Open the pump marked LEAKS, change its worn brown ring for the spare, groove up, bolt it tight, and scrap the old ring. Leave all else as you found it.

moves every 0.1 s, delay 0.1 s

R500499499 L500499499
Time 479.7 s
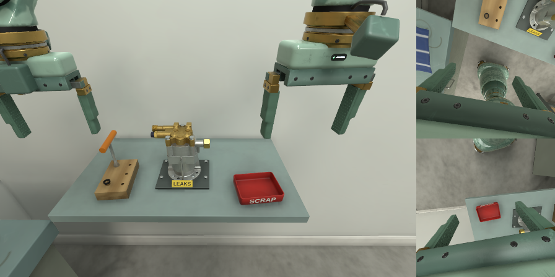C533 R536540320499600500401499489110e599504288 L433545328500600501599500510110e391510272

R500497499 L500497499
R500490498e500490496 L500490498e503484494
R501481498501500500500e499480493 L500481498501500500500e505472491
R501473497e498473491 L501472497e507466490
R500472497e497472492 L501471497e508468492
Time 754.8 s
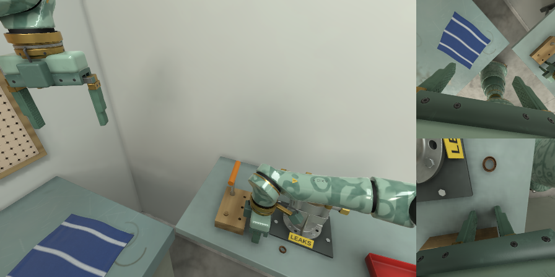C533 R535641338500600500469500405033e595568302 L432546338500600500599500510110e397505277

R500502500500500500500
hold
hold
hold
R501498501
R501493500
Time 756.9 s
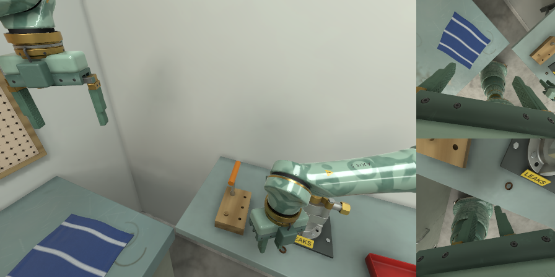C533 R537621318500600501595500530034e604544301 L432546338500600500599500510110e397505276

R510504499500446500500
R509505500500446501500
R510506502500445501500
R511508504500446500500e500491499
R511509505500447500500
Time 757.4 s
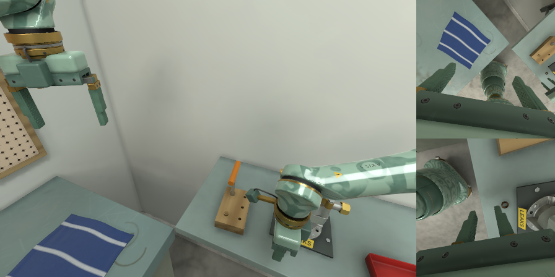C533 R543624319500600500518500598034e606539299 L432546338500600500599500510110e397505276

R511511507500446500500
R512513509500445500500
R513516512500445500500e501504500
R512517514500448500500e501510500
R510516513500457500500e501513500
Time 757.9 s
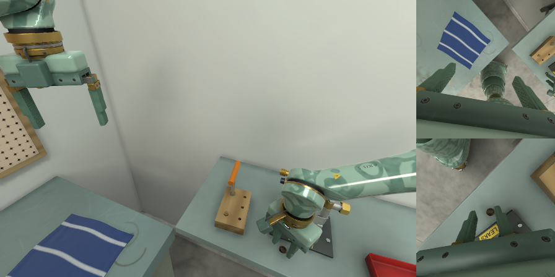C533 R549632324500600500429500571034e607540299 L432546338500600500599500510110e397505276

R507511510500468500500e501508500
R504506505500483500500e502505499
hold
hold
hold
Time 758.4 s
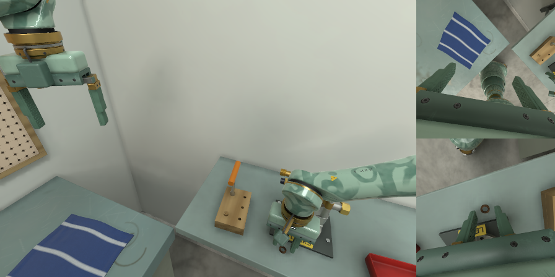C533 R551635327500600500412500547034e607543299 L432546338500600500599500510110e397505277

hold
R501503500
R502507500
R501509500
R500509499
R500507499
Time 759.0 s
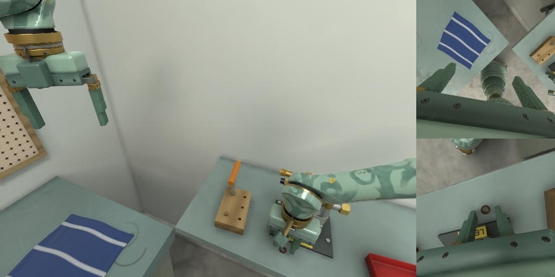C533 R551638328500600499412500547034e606545300 L432546338500600500599500510110e397505276

R500504500
R500502500
R500501500
hold
hold
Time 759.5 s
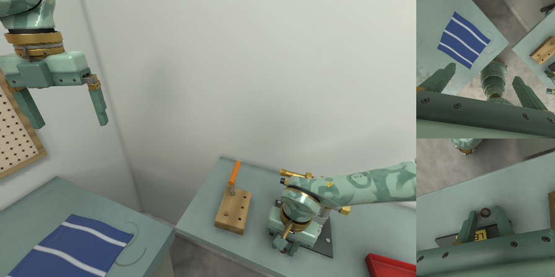C533 R551640328500600500412500547034e606546300 L432546338500600500599500510110e397505276

R500500499500499500466
hold
R500500499500500500500
hold
hold
hold
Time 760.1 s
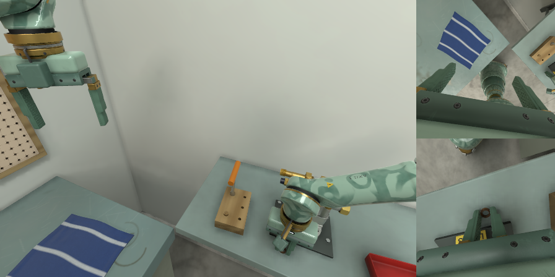C533 R551640327500600500412500547019e606546300 L432546338500600500599500510110e397505276

R500496500
R500492500
R502485499
R505477498
R508464497
R511455496
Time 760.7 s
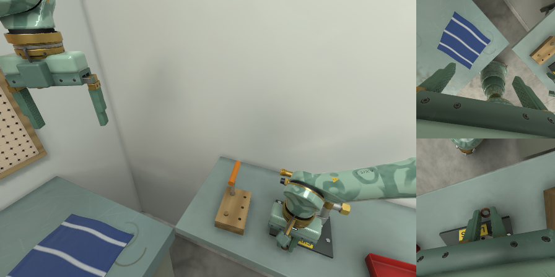C533 R553633327500600500412500547019e610540297 L432546338500600500599500510110e397505276

R520457492
R531468488e530493468
R541482485e535504460
R548494484e535512455
R551503483e531517452
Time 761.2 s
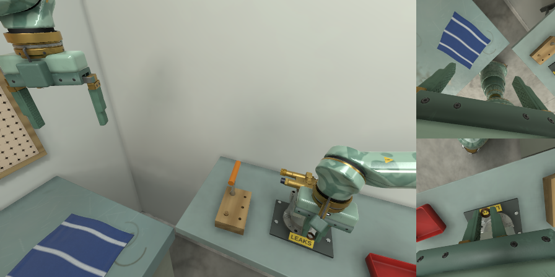C533 R568616322500600500412500547019e625538279 L432546338500600500599500510110e397505276

R550509482e526519453
R551512482
R550515482
R549514483500500500500
R550515483
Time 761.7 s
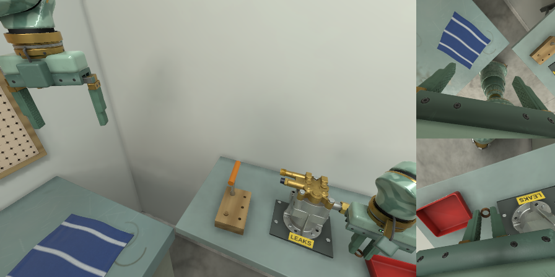C533 R592621314500600500412500547019e634545259 L432546338500600500599500510110e397505276

R549514483
R547514484
R539513487
R527511491
R513506496
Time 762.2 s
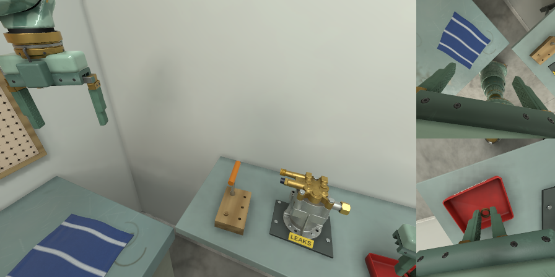C533 R616628306499600500412500547019e637550240 L432546338500600500599500510110e397505277

hold
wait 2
R500500499
hold
R500501500
R500503500
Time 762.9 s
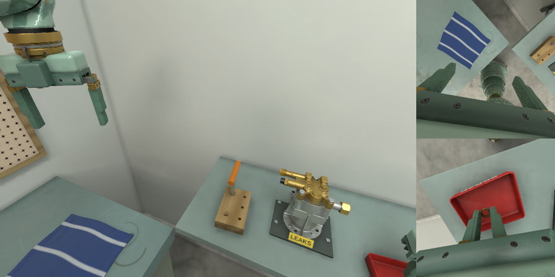C533 R620630305500600500412500547019e638550239 L432546338500600500599500510110e397505276

R500505500
R500505499
R500505499
R500505500
R500505500
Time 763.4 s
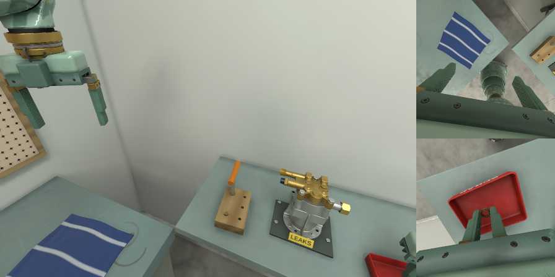C533 R620632305500600500412500547019e638550240 L432546338500600500599500510110e397505276

R500505500e501496504
R500506500
R500506499
R500505500
R500505499
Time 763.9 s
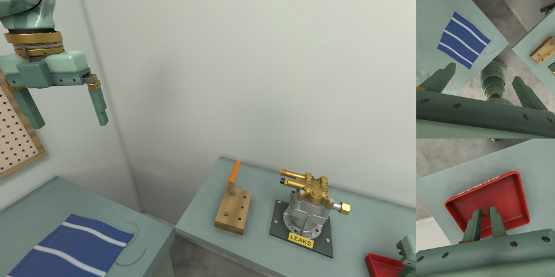C533 R620636305500600500412500547019e637549242 L432546338500600500599500510110e397505276

R500506499
R500506499
R500505500
R500505500
R500505500
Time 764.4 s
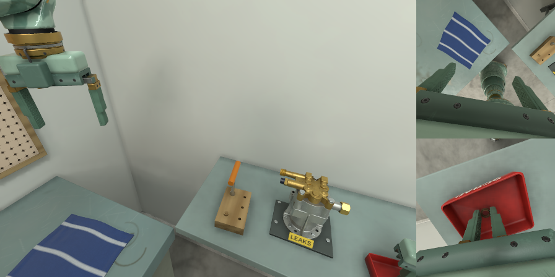C533 R620639305500600500412500547019e637549244 L432546338500600500599500510110e397505276

R500500500
hold
hold
hold
hold
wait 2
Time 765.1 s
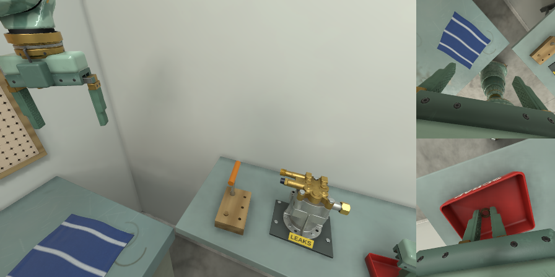C533 R620639305500600500412500547019e637549244 L432546338500600500599500510110e397505276

R499499500
R499498500500500500510
hold
hold
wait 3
R500494499
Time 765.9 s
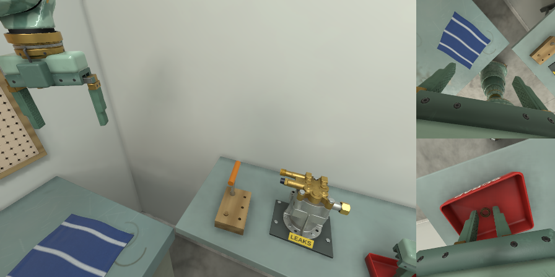C533 R619639305500600500412500547029e637549244 L432546338500600500599500510110e397505276

R500487499
R500478500
R500471500
R497470497
R493471494
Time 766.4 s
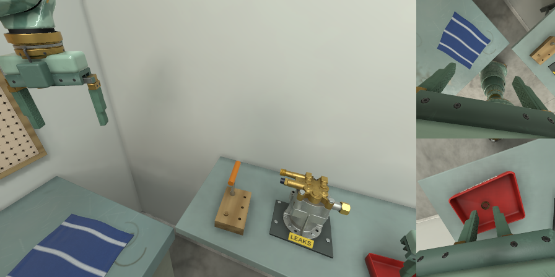C533 R619629305500600500412500547029e638548240 L432546338500600500599500510110e397505276

R488464491
R485454489500500500540e500500483
R484449487500500500540e499502485
R483448487500500500540e500501490
R483447487499500500540e500498495 Le500500500
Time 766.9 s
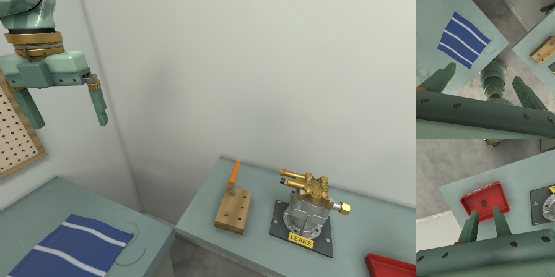C533 R613607300500600500412500547029e637548232 L432546338500600500599500510110e397506277

R484450488499500500540
R487460490499500500540
R490470492499500500523
R495484495
hold
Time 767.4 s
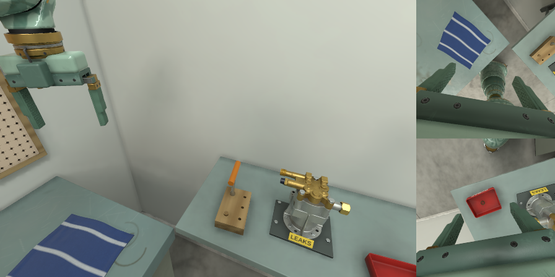C533 R606586294500600500412500547090e638547231 L432546338500600500599500510110e397505277

hold
hold
hold
hold
hold
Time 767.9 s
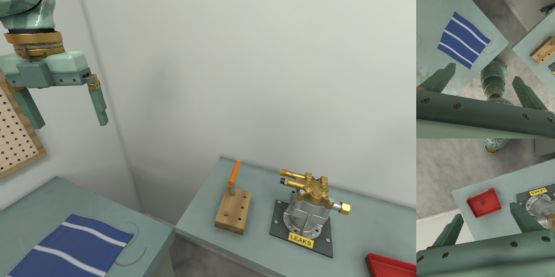C533 R606586294500600500412500547090e638546231 L432546338500600500599500510110e397505277

hold
hold
hold
hold
hold
